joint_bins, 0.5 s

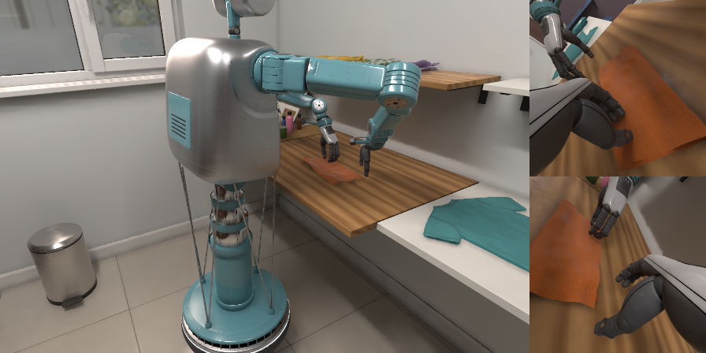R joints 94 58 -125 105 70 -16 10, 469 -236 828, 2 3 -100, 68 74 4, 77, tips 15 3 125, 21 95 125, 4 96 125. L joints 72 11 -91 64 98 -51 -54, 483 -27 802, 1 5 -100, 12 99 5, 25, tips 15 -27 124, 21 -67 125, 4 -67 126. Torso joints 312. Base. Camera -500 -982 1328, 51 75 -41, 82 -57 -2

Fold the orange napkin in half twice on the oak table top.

126 111 140 124 146 117 110 116 128 136 128 128 116 128 128 116 128 134 147 128 160 124 130 138 66 128 128 128 128 128 128 128 128 128 127 128 128 128
